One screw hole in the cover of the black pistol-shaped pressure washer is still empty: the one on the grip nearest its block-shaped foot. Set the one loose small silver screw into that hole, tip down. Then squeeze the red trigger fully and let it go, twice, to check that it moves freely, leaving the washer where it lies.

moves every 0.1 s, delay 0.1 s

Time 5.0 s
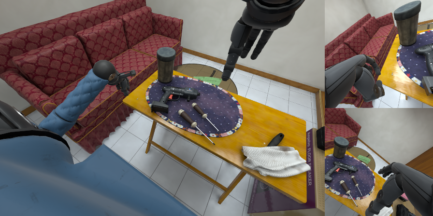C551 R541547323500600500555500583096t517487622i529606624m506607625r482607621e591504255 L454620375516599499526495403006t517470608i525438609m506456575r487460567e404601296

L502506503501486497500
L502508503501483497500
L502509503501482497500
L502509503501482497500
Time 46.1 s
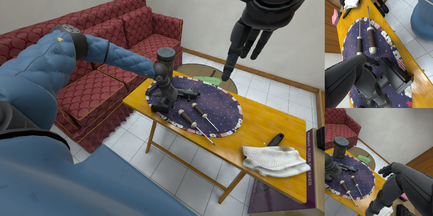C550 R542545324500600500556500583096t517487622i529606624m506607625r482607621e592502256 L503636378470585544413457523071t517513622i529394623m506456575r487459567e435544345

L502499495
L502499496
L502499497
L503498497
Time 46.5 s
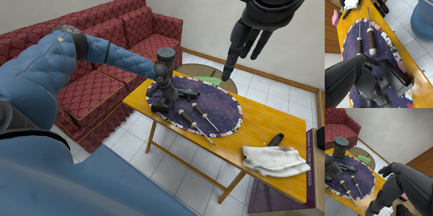C550 R542545324500600500556500583096t517487622i529606624m506607625r482607621e592502256 L504636377470585544413457523071t517513622i529394623m506456575r487459567e435544345

L503498497
L503498496
hold
L502498497
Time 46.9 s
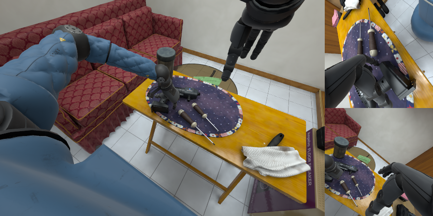C550 R542545324500600500556500583096t517487622i529606624m506607625r482607621e592502256 L505636376470585544413457523071t517513622i529394623m506456575r487459567e436544345

L501499498
hold
hold
L500498499
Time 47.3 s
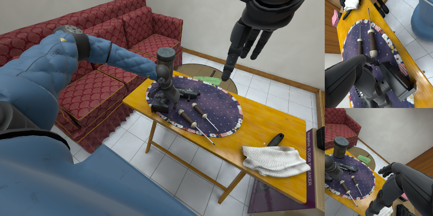C550 R542545324500600500556500583096t517487622i529606624m506607625r482607621e592502256 L505636376470585544413457523071t517513622i529394623m506456575r487459567e436544345

hold
hold
hold
hold
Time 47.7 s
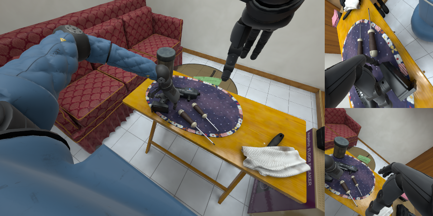C550 R542545324500600500556500583096t517487622i529606624m506607625r482607621e592502256 L505636376470585544413457523071t517513622i529394623m506456575r487459567e436544345

hold
hold
hold
hold
L499498499
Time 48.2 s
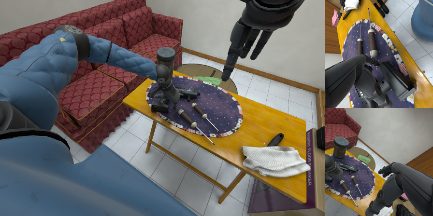C550 R542545324500600500556500583096t517487622i529606624m506607625r482607621e592502256 L505636376470585544413457523071t517513622i529394623m506456575r487459567e436544345

L498498500
L497498502
L498499503
L499499504
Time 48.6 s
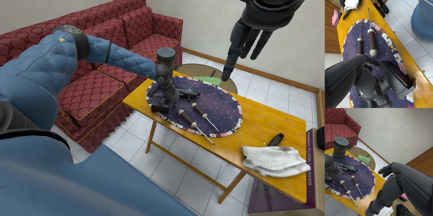C550 R542545324500600500556500583096t517487622i529606624m506607625r482607621e592502256 L504636377470585544413457523071t517513622i529394623m506456575r487459567e436544345

L501498504
L501498503
L501498502
hold
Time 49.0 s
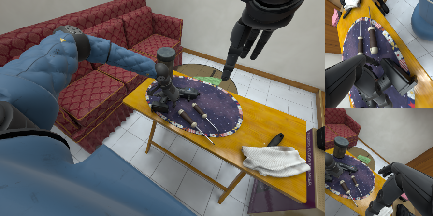C550 R542545324500600500556500583096t517487622i529606624m506607625r482607621e592502256 L504636379470585544413457523071t517513622i529394623m506456575r487459567e436544345

hold
hold
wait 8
L500499497
L500499496
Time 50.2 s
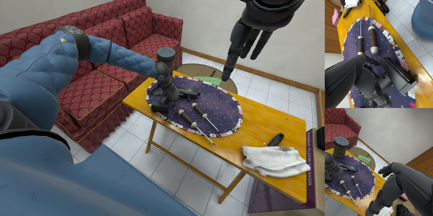C550 R542545324500600500556500583096t517487622i529606624m506607625r482607621e592502256 L504636379470585544413457523071t517513622i529394623m506456575r487459567e436544345

L500499495
L501499495
L503499496
L504499497
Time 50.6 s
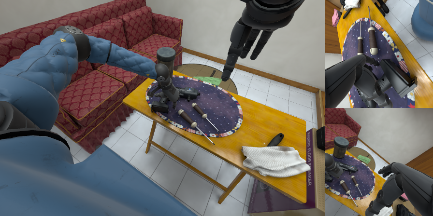C550 R542545324500600500556500583096t517487622i529606624m506607625r482607621e592502256 L505637377470585544413457523071t517513622i529394623m506456575r487459567e437545345

L504498498
L504498498
L505498497
L505498497
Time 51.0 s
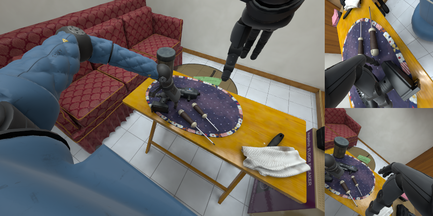C550 R542545324500600500556500583096t517487622i529606624m506607625r482607621e592502256 L507637377470585544413457523071t517513622i529394623m506456575r487459567e438545346

L504498498
L504498498
L504498498
L503497498
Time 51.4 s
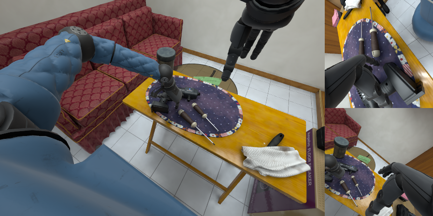C550 R542545324500600500556500583096t517487622i529606624m506607625r482607621e592502256 L508636377470585544413457523071t517513622i529394623m506456575r487459567e439545346

L501496499
L500494500
L499493500
L498494500
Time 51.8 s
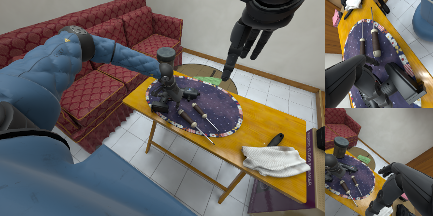C550 R542545324500600500556500583096t517487622i529606624m506607625r482607621e592502256 L508635377470585544413457523071t517513622i529394623m506456575r487459567e439544346

hold
hold
L500498499
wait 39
L500492498t500491502i500507502
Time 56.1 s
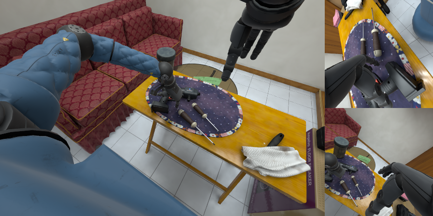C550 R542545324500600500556500583096t517487622i529606624m506607625r482607621e592502256 L508634377470585544413457523071t517513622i529394623m506456575r487459567e439544346

L500484498t500486502i499513502e502491501
L501479499t500484498i499516499
L502478499499499499500t500488494i499511496
L505483498495497498500t500489488i499510490
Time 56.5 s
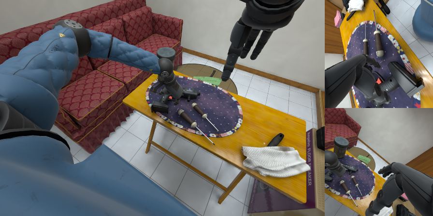C550 R542545324500600500556500583096t517487622i529606624m506607625r482607621e592502256 L508628377470585543413457523047t517497622i528410624m506456575r487459567e437540346

L508490499492495496500t500488487i499511486
L510497499490493494500t500489490i499511488
L512502498488492493500t500489495i499510494
L513504498487492492500t500491498i499510498
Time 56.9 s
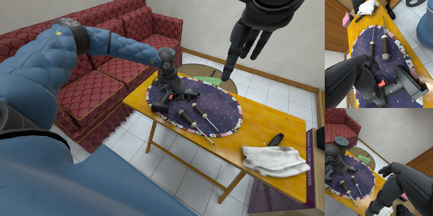C550 R542545324500600500556500583096t517487622i529606624m506607625r482607621e592502256 L513626377474593527407468520024t517481608i526426609m506456575r487459567e438542346

L513504499487492492500t500488500i499512500
L512504499487491492500t500491500i499507500
L512504498487491492500i500505500
L512504498488492492500t500503500i500501500
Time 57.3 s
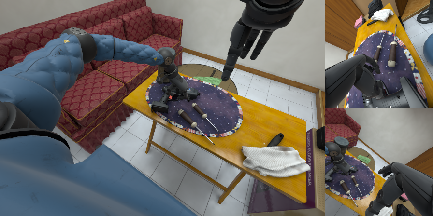C550 R542545324500600500556500583096t517487622i529606624m506607625r482607621e592502256 L518628376482598507403481513008t517471608i526436609m506456575r487459567e441548345

L511504499488492493500t500506499i500503499m500500498r500500498
L509504499489493494500t500502500i500502500m500500501r500501500
L508503498492495495500t500497500m500500501r500500501
L504500498496497497500m500500501r500500501
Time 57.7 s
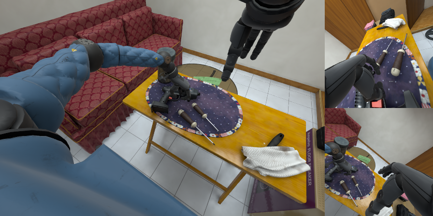C550 R542545324500600500556500583096t517487622i529606624m506607625r482607621e592502256 L523631375492599488400493505009t517473608i525439609m506456575r487460566e444555345

Lt500500499i500501500
L500498499t500499499i500502499m500500498r500500498
Lt500501500i500500499m500500499r500501500
Lt500498500i500501500m500500499r500500499
Li500501500m500500497r500499498
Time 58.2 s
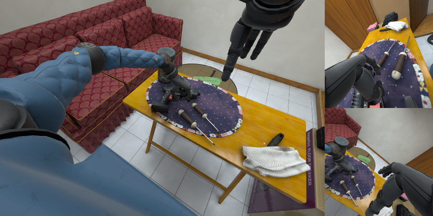C550 R542545324500600500556500583096t517487622i529606624m506607625r482607621e592502256 L523631375494599486400495503006t517471607i525440608m506456574r487460566e444555344

Lr500500497
Li500499500m500500502r500500501
Li500498501r500500503
hold
Lr500500501
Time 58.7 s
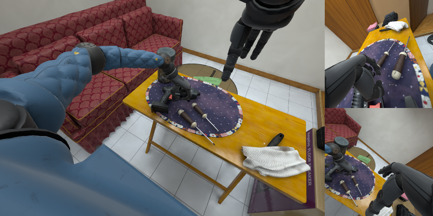C550 R542545324500600500556500583096t517487622i529606624m506607625r482607621e592502256 L523631375494599486400495503005t518469607i525439609m506456575r487460566e444555344

hold
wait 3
L500505497
L500512496500499500500
L499517495
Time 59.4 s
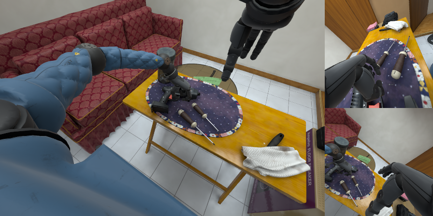C550 R542545324500600500556500583096t517487622i529606624m506607625r482607621e592502256 L523635375494599486400495502005t518469607i525439609m506456575r487460567e444557344

L499519496500499500500
L499519496500499500500
L499518496500499500500
L500514496
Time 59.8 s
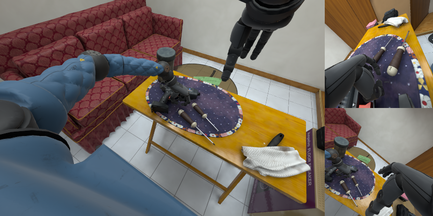C550 R542545324500600500556500583096t517487622i529606624m506607625r482607621e592502256 L523643374494599485400494501005t518469607i525439609m506456575r487460567e446562343

L500509497501499500500
L500506498
L500506498
L499506499
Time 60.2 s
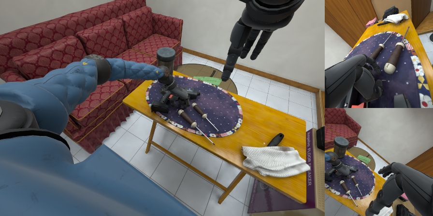C550 R542545324500600500556500583096t517487622i529606624m506607625r482607621e592502256 L523647373494599486400494501005t518469607i525439609m506456575r487460566e447564342

L499504500
hold
hold
hold
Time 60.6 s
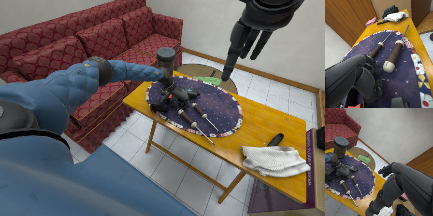C550 R542545324500600500556500583096t517487622i529606624m506607625r482607621e592502256 L523648373494599486400494501005t518469607i525439609m506456575r487460567e447565342

Lt500497501i500503500
Lt500495501i500505500
Lt500495500i500505500
Lt500496500i500505500
Lt500497500i500505500
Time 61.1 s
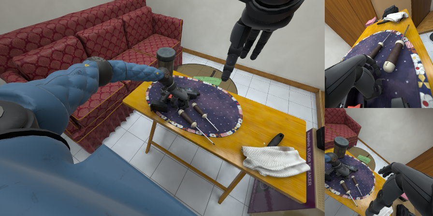C550 R542545324500600500556500583096t517487622i529606624m506607625r482607621e592502256 L523648373494599486400494500000t518465608i525444609m506456575r487460567e447565342

Lt500497500i500505500
Lt500496499i500505499
Lt500496500i500505499
Lt500496500i500504499
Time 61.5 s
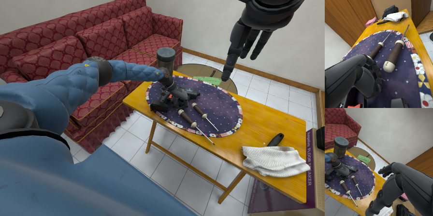C550 R542545324500600500556500583096t517487622i529606624m506607625r482607621e592502256 L523648373494599486400494501000t517461608i524449609m506456575r487460567e447565342

L500499498t500496500
Lt500495499
Lt500494499
hold
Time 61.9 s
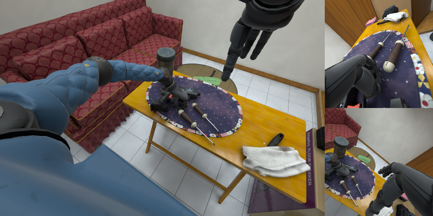C550 R542545324500600500556500583096t517487622i529606624m506607625r482607621e592502256 L523648373494599486400494500000t517460609i524450610m506456575r487460567e447565342

Lt501494499
Lt501497498i500503498m500500499
Lt501496497i500504497m500500497r500500497
hold
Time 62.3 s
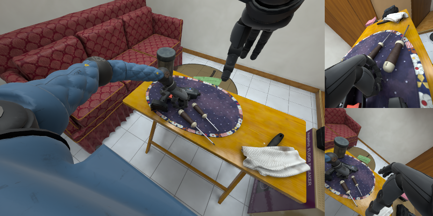C550 R542545324500600500556500583096t517487622i529606624m506607625r482607621e592502256 L523648373494599486400494500000t517459608i524450610m506456574r487459566e447565342

Lm500500497r500500497
Lm500500497r500500497
Lm500500497
hold
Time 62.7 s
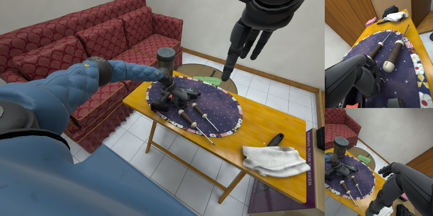C550 R542545324500600500556500583096t517487622i529606624m506607625r482607621e592502256 L523648373494599486400494500000t516459608i524450609m506456570r487459562e447565342

hold
L500496499
L500494499
L500491499
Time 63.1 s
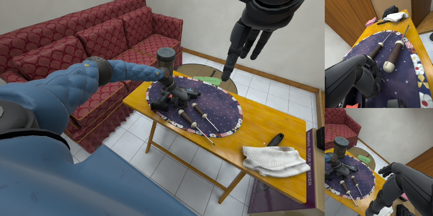C550 R542545324500600500556500583096t517487622i529606624m506607625r482607621e592502256 L523647373494599486400494500000t516459608i524450609m506456569r487459562e447564342

L500489498
L500486498
L500484498t501497499i500501499
L500481499m500500501
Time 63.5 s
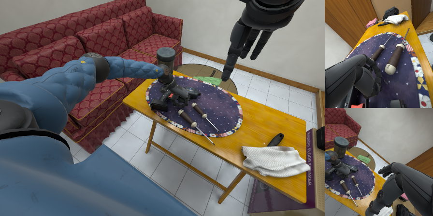C550 R542545324500600500556500583096t517487622i529606624m506607625r482607621e592502256 L523642373495599486400495500000t516459608i524450609m506456569r487459562e445561343

L499478499i500502499r500500501
L496476499
L493475500
L492477501
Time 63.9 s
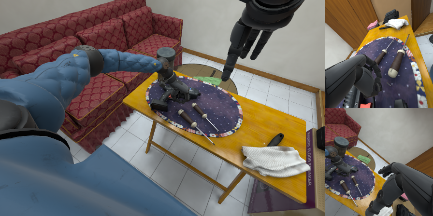C550 R542545324500600500556500583096t517487622i529606624m506607625r482607621e592502256 L521633374495599486400494500000t516459608i524449609m506456570r487459563e440555344

L493481500
L496489499i500502499
hold
L500498499
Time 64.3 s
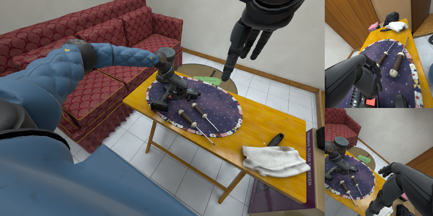C550 R543545324500600500556500583096t517487622i529606624m506607625r482607621e592502256 L519628374494599486400494500000t516459608i524449609m506456570r487459563e438553344

Lt501498499
Li500501499
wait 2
Lt501498498i500502498
Lr500500499
Lt501498499
Lt500505506i501494507r500500501
Lt498528517i502471518m500500503r500500503
Lt495548514i504454515m500500505r500500504
Lt501544507i504457505r500500503
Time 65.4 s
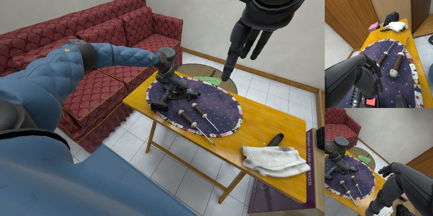C550 R542545324500600500556500583096t517487622i529606624m506607625r482607621e592502256 L519628374494599486400494500015t515475620i526431624m506456572r487459564e438553344

Lt503529498i502475498
hold
Li500496499
hold
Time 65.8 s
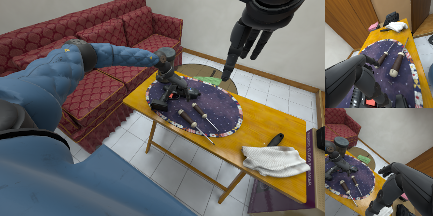C550 R542545324500600500556500583096t517487622i529606624m506607625r482607621e592502256 L519628374494599486400494500070t517513622i529396624m506456575r487459566e438553344

hold
L498498498500499503500
L495496498501497507500
L492494497502495511500
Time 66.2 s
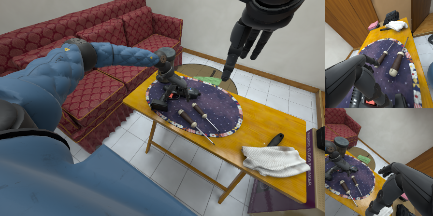C550 R542545324500600500556500583096t517487622i529606624m506607625r482607621e592502256 L518628374488598486401488497071t517513622i529395624m506456575r487459566e438551345

L489494496502493514500
L487494496502493516500
L487494496502493517500
L487495496502493517500e516482502
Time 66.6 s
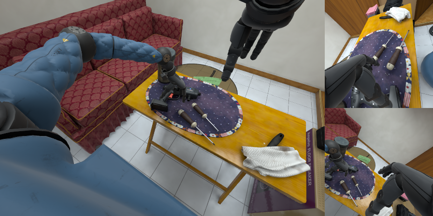C550 R542545324500600500556500583096t517487622i529606624m506607625r482607621e592502256 L512626373469594487406468488071t517513622i529395624m506456575r487459566e441543346

L488495497503493516500
L490498497502494514500e522481501
L492505496501495511500e531473499
L494509498502497507500e531480499
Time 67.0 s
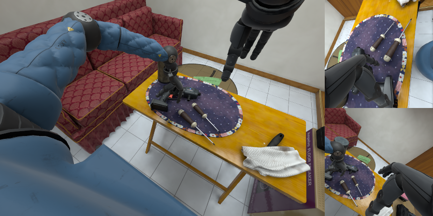C550 R543545324500600500556500583096t517487622i529606624m506607625r482607621e592502256 L506627372451586485417448477071t517513622i529395624m506456575r487459566e450533346

L497513500502498504500
L499516498
L499514498
L500509498
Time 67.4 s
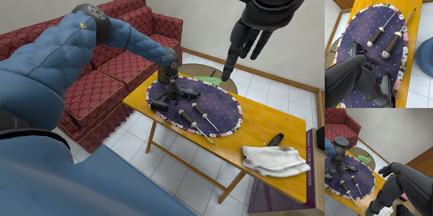C550 R542545324500600500556500583096t517487622i529606624m506607625r482607621e592502256 L505633372449585486419447476071t517513622i529395624m506456575r487459566e454534346

L501506498
L501505498
L500504498
L500502497
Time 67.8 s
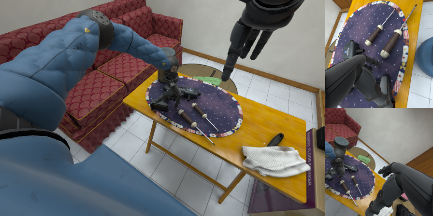C550 R542545324500600500556500583096t517487622i529606624m506607625r482607621e592502256 L506636372449585486419447476071t517513622i529395624m506456575r487459566e455536346

L501500496
L502499496
L502499496e507498499
L501499496e508496499
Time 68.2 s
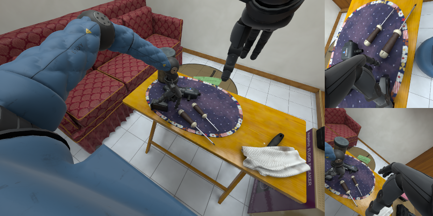C550 R542545324500600500556500583096t517487622i529606624m506607625r482607621e592502256 L506637371449585486419447476071t517513622i529395624m506456575r487459566e457535346

L501498496e507496499
L501498495e507497499
L502498495e508498499
Le507499499
